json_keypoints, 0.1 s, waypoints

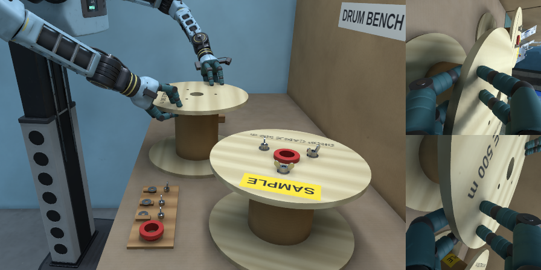R 406 -226 1010, 65 52 -55, 36 43 83, 12, tips 19 -13 129, 19 15 129, -19 11 128, -19 -16 130. L 512 23 1010, 32 -79 -53, 11 -52 85, 10, tips 19 11 129, 19 -15 131, -19 -12 130, -19 15 130. Base. Camera 571 -1084 1299, -9 91 -40, 100 10 0
{"right": {"points": [328.0, -288.7, 1075.7, 400.1, -232.5, 996.3, 411.5, -219.0, 1022.7], "thumb": [18.7, -13.0, 128.9], "index": [18.6, 14.9, 128.7], "middle": [-18.6, 10.7, 128.1], "ring": [-18.6, -16.0, 129.6]}, "left": {"points": [474.1, 117.3, 1073.1, 514.0, 15.2, 1022.2, 510.7, 30.6, 997.2], "thumb": [18.5, 11.0, 129.3], "index": [18.6, -14.8, 130.7], "middle": [-18.6, -12.3, 129.6], "ring": [-18.6, 14.7, 129.6]}, "base": [0.0, 0.0, 0.000]}

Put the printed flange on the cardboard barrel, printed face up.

{"right": {"points": [326.8, -289.8, 1063.5, 400.2, -231.6, 987.9, 407.4, -222.7, 1004.3], "thumb": [18.7, -6.5, 126.6], "index": [18.6, -3.1, 120.5], "middle": [-18.6, 2.0, 124.7], "ring": [-18.6, 4.3, 119.7]}, "left": {"points": [473.0, 115.1, 1062.9, 512.7, 16.7, 1006.0, 510.3, 27.6, 989.0], "thumb": [18.4, 2.9, 126.9], "index": [18.6, 10.3, 117.7], "middle": [-18.6, 2.8, 123.3], "ring": [-18.6, -7.9, 117.9]}, "base": [0.2, 0.1, 0.000]}
